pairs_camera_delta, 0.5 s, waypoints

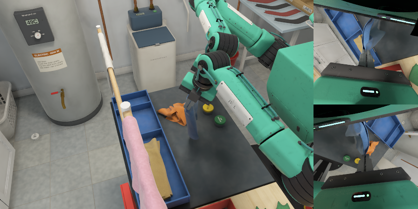R 157 -68 943, -24 56 79, -86 -50 9, 3. L 110 2 877, -25 56 79, 86 50 -9, 2. Base. Camera 923, -5 -70 -71

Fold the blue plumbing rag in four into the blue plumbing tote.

R: position x=-22 y=-10 z=+6 rotation rx=+1.9 ry=-18.2 rz=-6.3 grip=-3 | L: position x=+10 y=-5 z=-2 rotation rx=+1.9 ry=-18.3 rz=-6.4 grip=-2 | base forward=+0 left=+0 turn_left=+0.0
